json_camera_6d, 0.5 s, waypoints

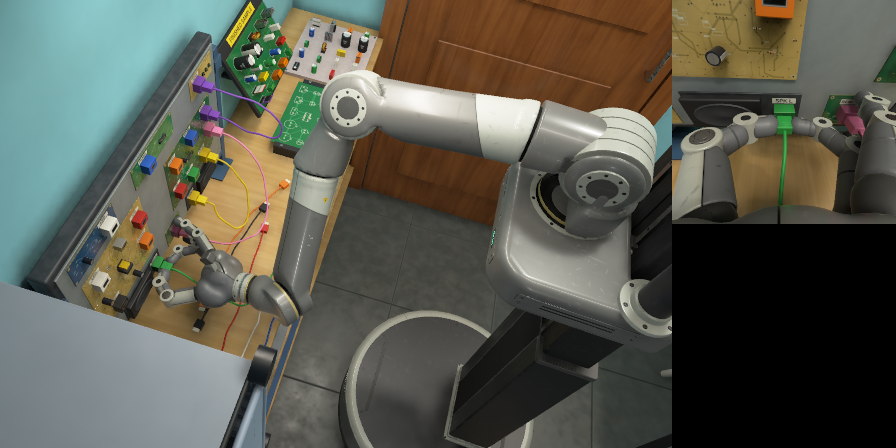R -353 87 1142, -94 -20 29, 34 -77 55, 11, tips 0 -18 157, 30 94 176, 0 17 160, -30 94 176. Base. Camera 1946, 11 -55 -83
{"arm": {"position": [-0.353, 0.087, 1.142], "rotation": [-0.111, -0.607, -0.787, 0.336, -0.768, 0.545], "gripper": 0.011, "thumb": [0.000, -0.018, 0.157], "index": [0.030, 0.094, 0.176], "middle": [0.000, 0.017, 0.160], "ring": [-0.030, 0.094, 0.176]}, "base": [0.000, 0.000, 0.000]}

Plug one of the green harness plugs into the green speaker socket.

{"arm": {"position": [-0.354, 0.087, 1.142], "rotation": [-0.110, -0.608, -0.786, 0.338, -0.767, 0.546], "gripper": 0.018, "thumb": [0.000, -0.023, 0.157], "index": [0.030, 0.094, 0.176], "middle": [0.000, 0.020, 0.160], "ring": [-0.030, 0.095, 0.176]}, "base": [0.000, 0.000, 0.000]}
